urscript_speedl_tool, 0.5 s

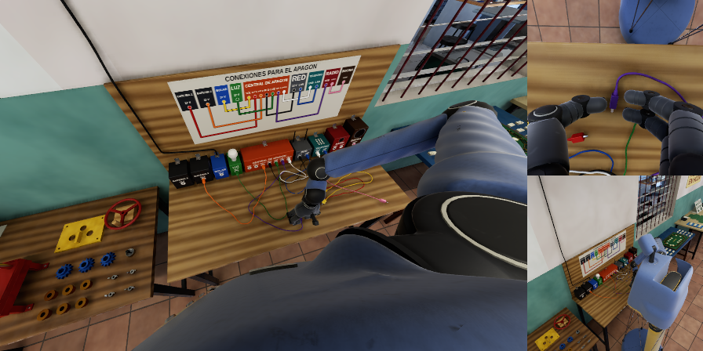R 189 844 338, -1 100 3, -97 0 -24, 24, tips 0 -24 159, 15 23 160, -15 23 160. Base. Head -20 54. Camera 878, 0 81 58, 100 0 0

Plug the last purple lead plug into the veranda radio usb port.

speedl(in_tool([0.002, 0.001, 0.061, -0.01, 0.02, -0.02]), a=5)
rq_move(214)
set_thumb([0.000, 0.000, 0.000])
set_index([0.000, 0.000, 0.000])
set_middle([0.000, 0.000, 0.000])
set_base([0.000, 0.000, 0.000])
set_head([0.00, 0.00])
